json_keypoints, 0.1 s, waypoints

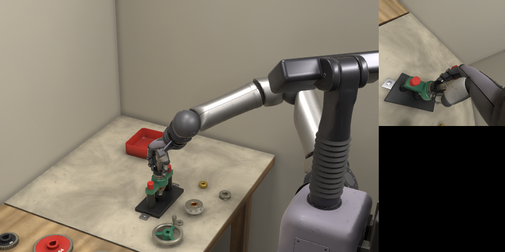R 537 -188 957, 0 -1 -100, 93 -37 0, 26, tips 13 19 104, 19 58 105, 4 57 105, -11 53 102. Base. Camera -145 1009 1848, 39 -79 -48, -89 -45 1
{"arm": {"points": [537.3, -187.1, 1076.6, 515.3, -179.5, 956.6, 558.3, -196.4, 956.6], "thumb": [13.5, 18.7, 104.0], "index": [18.7, 57.6, 105.0], "middle": [3.5, 57.4, 105.0], "ring": [-10.8, 53.0, 102.4]}, "base": [0.0, 0.0, 0.000]}

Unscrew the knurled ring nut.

{"arm": {"points": [537.7, -186.8, 1077.1, 521.9, -186.2, 957.1, 553.1, -188.6, 957.1], "thumb": [16.1, 50.1, 92.0], "index": [17.2, 37.9, 98.5], "middle": [4.1, 46.1, 100.8], "ring": [-10.8, 52.9, 102.4]}}
